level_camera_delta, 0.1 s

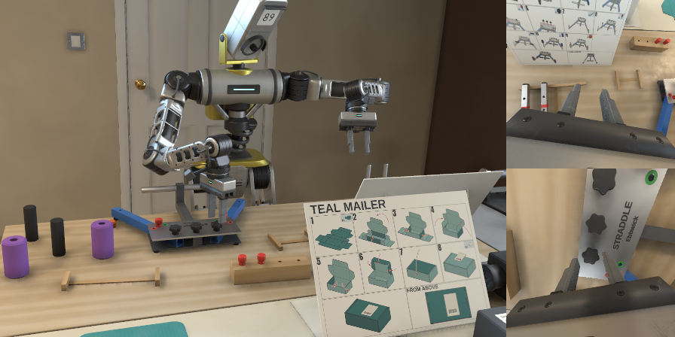R -83 583 1473, 0 100 0, -63 0 78, 43. L 345 417 1649, 3 81 -59, -100 1 -5, 36. Base. Camera 670, 1 28 96, 100 -4 0

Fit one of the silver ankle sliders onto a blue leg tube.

R482466512500478500500 L500500500 B500500500
